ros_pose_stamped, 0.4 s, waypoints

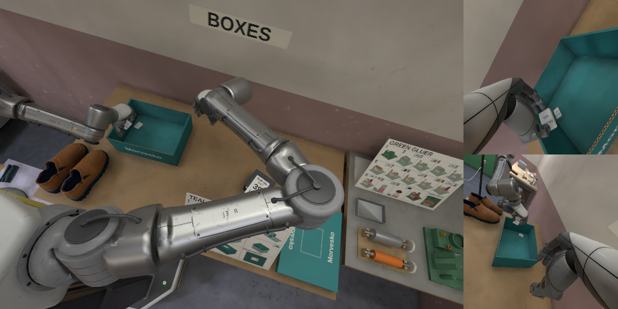R 559 -294 405, 0 0 -100, 50 87 0, 46, tips 13 19 134, 25 82 136, 6 82 136, -12 82 131. L 571 103 191, 7 32 -94, -97 26 2, 30, tips 15 -26 134, 25 -71 135, 7 -73 136, -11 -66 131. Base. Camera 97 -447 1062, 46 3 -89, 23 -97 9
right_pose: {position: {x: 0.5587, y: -0.2945, z: 0.4054}, orientation: {x: -0.258, y: -0.966, z: 0.000, w: 0.001}}
right_gripper: {position: 0.0461}
right_thumb: {thumb_x: 0.0135, thumb_y: 0.0195, thumb_z: 0.1341}
right_index: {index_x: 0.0247, index_y: 0.0819, index_z: 0.1358}
right_middle: {middle_x: 0.0062, middle_y: 0.0816, middle_z: 0.1356}
right_ring: {ring_x: -0.0115, ring_y: 0.0823, ring_z: 0.1312}
left_pose: {position: {x: 0.5715, y: 0.1032, z: 0.1909}, orientation: {x: -0.599, y: 0.783, z: 0.109, w: 0.125}}
left_gripper: {position: 0.0295}
left_thumb: {thumb_x: 0.0146, thumb_y: -0.0263, thumb_z: 0.1341}
left_index: {index_x: 0.0246, index_y: -0.0715, index_z: 0.1352}
left_middle: {middle_x: 0.0069, middle_y: -0.0726, middle_z: 0.1356}
left_ring: {ring_x: -0.0112, ring_y: -0.0661, ring_z: 0.1312}
base: {forward: 0.0000, left: 0.0000, turn_left: 0.000}

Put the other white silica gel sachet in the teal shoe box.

right_pose: {position: {x: 0.5587, y: -0.2942, z: 0.4058}, orientation: {x: -0.258, y: -0.966, z: 0.000, w: 0.000}}
right_thumb: {thumb_x: 0.0133, thumb_y: 0.0194, thumb_z: 0.1342}
right_index: {index_x: 0.0246, index_y: 0.0820, index_z: 0.1358}
right_middle: {middle_x: 0.0062, middle_y: 0.0817, middle_z: 0.1358}
right_ring: {ring_x: -0.0115, ring_y: 0.0816, ring_z: 0.1312}
left_pose: {position: {x: 0.6147, y: 0.1442, z: 0.1935}, orientation: {x: -0.638, y: 0.746, z: 0.124, w: 0.145}}
left_gripper: {position: 0.0148}
left_thumb: {thumb_x: 0.0157, thumb_y: -0.0358, thumb_z: 0.1321}
left_index: {index_x: 0.0239, index_y: -0.0676, index_z: 0.1338}
left_middle: {middle_x: 0.0067, middle_y: -0.0686, middle_z: 0.1346}
base: {forward: 0.0001, left: 0.0000, turn_left: 0.000}
